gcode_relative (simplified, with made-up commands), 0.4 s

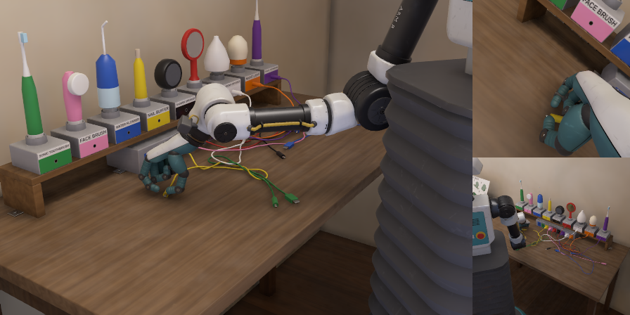R 511 -339 8, 10 15 -98, 81 -58 0, 7, tips 18 31 106, 18 61 107, 7 44 63, -10 42 56, -22 41 51. Base. Camera 635 757 533, -23 -90 -38, -97 25 -1

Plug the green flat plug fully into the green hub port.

G91 G1 X-7.8 Y-10.9 Z28.0 A0.0 B0.0 C0.0 S12.5
M100 (thumb) 0.3 0.1 -0.3
M100 (index) 0.0 1.7 0.3
M100 (middle) -1.0 -0.3 7.7
M100 (ring) 0.1 -1.8 5.7
M100 (little) 0.8 -0.5 4.1
